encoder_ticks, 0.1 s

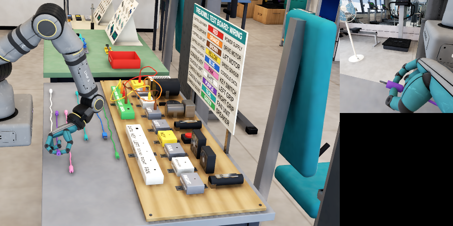R joints 29 44 22 122 -50 76 -125, 257 -163 859, -7 -68 -73, -99 10 0, 2, tips 14 28 90, 17 48 92, 6 38 52. Torso joints 579. Base. Camera 237 -1442 1542, 26 89 -38, 96 -25 7
2375,2549,2303,3440,1480,2918,628,2,14,28,90,17,48,92,6,38,52,579,0,0,2048

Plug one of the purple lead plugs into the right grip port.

2466,2461,2331,3343,1630,3012,496,0,17,39,85,17,38,86,6,38,52,579,0,0,2048
